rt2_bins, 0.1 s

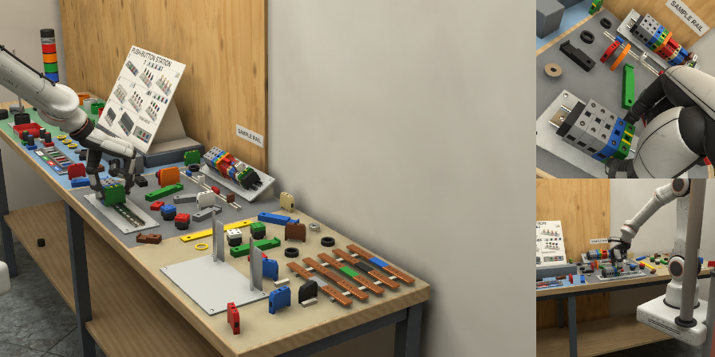R 561 -61 830, 0 0 -100, 92 -39 0, 31, tips 20 30 176, 21 101 178, 9 64 89, -15 61 79, -31 59 72. Base. Camera -709 -1437 1532, 77 53 -34, 57 -82 0

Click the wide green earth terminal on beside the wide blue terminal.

0 128 128 125 128 128 128 226 128 128 128 128 128 128 128 128 128 128 128 128 128 128 128 128 128 128
